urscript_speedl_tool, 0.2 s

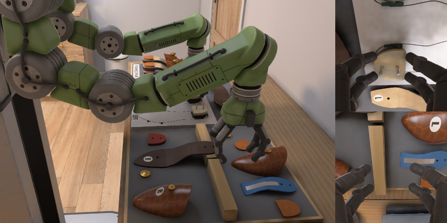R 169 438 600, 0 100 0, 99 0 10, 59, tips 19 -38 147, 18 37 147, -18 37 146, -18 -37 147. L 106 508 1087, 0 100 0, -100 0 -4, 43, tips 19 29 146, 18 -30 147, -18 -30 147, -18 31 146. Base. Camera 565, 0 48 88, 100 -1 0

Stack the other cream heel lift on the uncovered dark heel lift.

speedl(in_tool([0.000, 0.000, 0.000, 0.00, 0.00, 0.00]), a=5) # right
rq_move(135) # right
set_thumb([0.000, 0.000, 0.000]) # right
set_index([0.000, 0.000, 0.000]) # right
set_middle([0.000, 0.000, 0.000]) # right
set_ring([0.000, 0.000, 0.000]) # right
speedl(in_tool([0.000, 0.000, 0.014, 0.00, 0.00, 0.00]), a=5) # left
rq_move(166) # left
set_thumb([0.000, 0.016, 0.002]) # left
set_index([0.000, -0.023, 0.003]) # left
set_middle([0.000, -0.023, 0.003]) # left
set_ring([0.000, 0.024, 0.003]) # left
set_base([0.000, 0.000, 0.00])
